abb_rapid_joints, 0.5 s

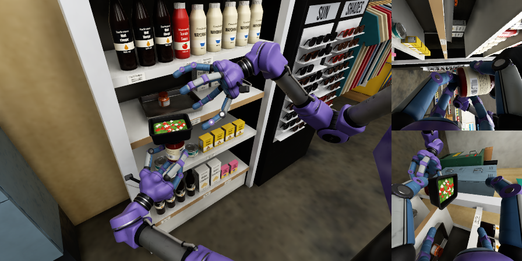R joints 11 29 129 81 -84 59, 602 -171 1149, 68 60 -42, 70 -36 62, 180, tips 0 -100 179, 100 0 179, 0 100 179, -100 0 179. L joints 32 -8 45 -121 104 -91, 640 -98 935, 0 -99 14, 71 10 70, 46, tips 0 56 178, 9 0 177, -1 -10 177, -56 -2 178. Camera 317 336 1446, 38 -71 -59, -89 -46 -2
T_ROB_R: MoveAbsJ [11.4,29.3,129.1,81.1,-83.6,59.0], vmax, fine, tool0;
T_ROB_R: g_MoveTo 180.3;
T_ROB_R: Set_thumb [0.0,-100.1,179.3];
T_ROB_R: Set_index [99.9,0.0,178.9];
T_ROB_R: Set_middle [-0.4,99.8,178.7];
T_ROB_R: Set_ring [-99.6,-0.1,178.7];
T_ROB_L: MoveAbsJ [31.6,-7.8,45.0,-120.5,104.4,-91.5], vmax, fine, tool0;
T_ROB_L: g_MoveTo 46.5;
T_ROB_L: Set_thumb [0.0,55.8,178.1];
T_ROB_L: Set_index [9.0,-0.4,176.6];
T_ROB_L: Set_middle [-1.3,-10.3,176.7];
T_ROB_L: Set_ring [-56.5,-1.5,178.2];

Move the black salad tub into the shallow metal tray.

T_ROB_R: MoveAbsJ [13.0,20.0,131.3,79.6,-93.0,59.1], vmax, fine, tool0;
T_ROB_R: g_MoveTo 180.4;
T_ROB_R: Set_thumb [0.0,-100.0,179.4];
T_ROB_R: Set_index [100.2,0.0,178.7];
T_ROB_R: Set_middle [-0.4,100.1,178.6];
T_ROB_R: Set_ring [-99.5,0.4,179.2];
T_ROB_L: MoveAbsJ [31.4,-7.8,45.4,-120.5,104.4,-91.2], vmax, fine, tool0;
T_ROB_L: g_MoveTo 31.8;
T_ROB_L: Set_thumb [0.0,31.7,170.1];
T_ROB_L: Set_index [-18.4,-0.5,155.8];
T_ROB_L: Set_middle [-0.2,17.4,155.9];
T_ROB_L: Set_ring [-26.3,12.4,168.1];
